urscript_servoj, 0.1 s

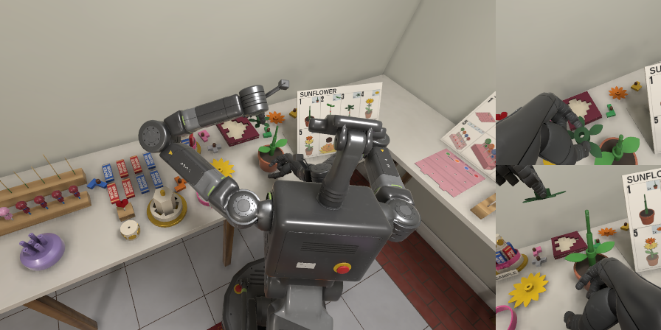R joints 99 8 -85 143 -144 99 -31, 329 116 119, 6 71 -71, 100 -9 0, 24, tips 15 20 124, 15 74 125, 7 43 74, -10 40 66, -22 39 59. L joints 122 56 -59 130 87 -105 107, 431 179 280, 20 -37 -91, -89 -45 -1, 12, tips 15 -28 124, 15 -65 125, 6 -45 63, -10 -43 56, -22 -41 51. Torso joints 163. Base. Camera -300 252 886, 64 -5 -76, 3 -100 8
servoj([1.7358, 0.1362, -1.4759, 2.4990, -2.5065, 1.7264, -0.5469]) # right
rq_move(192) # right
set_thumb([0.015, 0.020, 0.124]) # right
set_index([0.015, 0.074, 0.125]) # right
set_middle([0.007, 0.043, 0.074]) # right
set_ring([-0.010, 0.040, 0.066]) # right
set_little([-0.022, 0.039, 0.059]) # right
servoj([2.1230, 0.9699, -1.0272, 2.2757, 1.5143, -1.8396, 1.8616]) # left
rq_move(224) # left
set_thumb([0.015, -0.028, 0.124]) # left
set_index([0.015, -0.065, 0.125]) # left
set_middle([0.006, -0.045, 0.063]) # left
set_ring([-0.010, -0.043, 0.056]) # left
set_little([-0.022, -0.041, 0.051]) # left
set_torso([0.163])
set_base([0.000, 0.000, 0.0000])

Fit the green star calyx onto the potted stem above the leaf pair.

servoj([1.7462, 0.1331, -1.4676, 2.5005, -2.4948, 1.7303, -0.5442]) # right
set_index([0.015, 0.073, 0.126]) # right
set_middle([0.007, 0.044, 0.073]) # right
set_ring([-0.010, 0.040, 0.065]) # right
set_little([-0.021, 0.039, 0.060]) # right
servoj([2.1634, 0.8140, -1.1290, 2.2256, 1.4555, -1.8082, 1.9511]) # left
rq_move(255) # left
set_thumb([0.016, -0.032, 0.123]) # left
set_index([0.015, -0.060, 0.124]) # left
set_middle([0.006, -0.044, 0.065]) # left
set_ring([-0.010, -0.042, 0.058]) # left
set_little([-0.021, -0.041, 0.052]) # left
set_torso([0.160])
set_base([0.000, 0.000, 0.0002])
